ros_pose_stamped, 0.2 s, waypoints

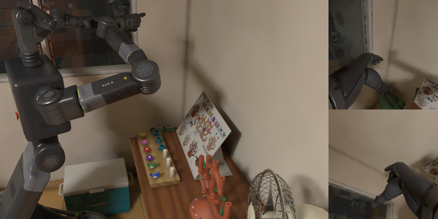R 458 100 699, 40 92 5, 92 -39 -9, 72, tips 15 -12 123, 15 106 124, 6 43 74, -10 40 67, -22 39 60. L 384 334 576, 65 -39 -66, -70 -64 -31, 96, tips 15 12 123, 21 -106 124, 4 -106 125, -13 -107 122, -28 -104 102. Base. Camera -118 -1155 971, 45 75 -49, 86 -51 1
right_pose: {position: {x: 0.4577, y: 0.1005, z: 0.6991}, orientation: {x: -0.594, y: -0.351, z: -0.586, w: 0.425}}
right_gripper: {position: 0.0717}
right_thumb: {thumb_x: 0.0151, thumb_y: -0.0123, thumb_z: 0.1230}
right_index: {index_x: 0.0155, index_y: 0.1055, index_z: 0.1238}
right_middle: {middle_x: 0.0059, middle_y: 0.0432, middle_z: 0.0745}
right_ring: {ring_x: -0.0098, ring_y: 0.0399, ring_z: 0.0667}
right_little: {little_x: -0.0215, little_y: 0.0387, little_z: 0.0602}
left_pose: {position: {x: 0.3840, y: 0.3343, z: 0.5757}, orientation: {x: 0.805, y: -0.424, z: 0.414, w: 0.023}}
left_gripper: {position: 0.0960}
left_thumb: {thumb_x: 0.0150, thumb_y: 0.0120, thumb_z: 0.1231}
left_index: {index_x: 0.0211, index_y: -0.1056, index_z: 0.1242}
left_middle: {middle_x: 0.0039, middle_y: -0.1062, middle_z: 0.1253}
left_ring: {ring_x: -0.0126, ring_y: -0.1069, ring_z: 0.1215}
left_little: {little_x: -0.0281, little_y: -0.1044, little_z: 0.1022}
base: {forward: 0.0000, left: 0.0000, turn_left: 0.000}

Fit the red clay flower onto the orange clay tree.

right_pose: {position: {x: 0.4479, y: 0.1188, z: 0.6763}, orientation: {x: -0.595, y: -0.357, z: -0.535, w: 0.481}}
right_gripper: {position: 0.0719}
right_thumb: {thumb_x: 0.0149, thumb_y: -0.0120, thumb_z: 0.1231}
right_index: {index_x: 0.0154, index_y: 0.1056, index_z: 0.1239}
right_middle: {middle_x: 0.0059, middle_y: 0.0432, middle_z: 0.0746}
right_ring: {ring_x: -0.0098, ring_y: 0.0402, ring_z: 0.0663}
right_little: {little_x: -0.0214, little_y: 0.0388, little_z: 0.0605}
left_pose: {position: {x: 0.3844, y: 0.3347, z: 0.5756}, orientation: {x: 0.806, y: -0.424, z: 0.413, w: 0.023}}
base: {forward: -0.0001, left: 0.0007, turn_left: 0.001}
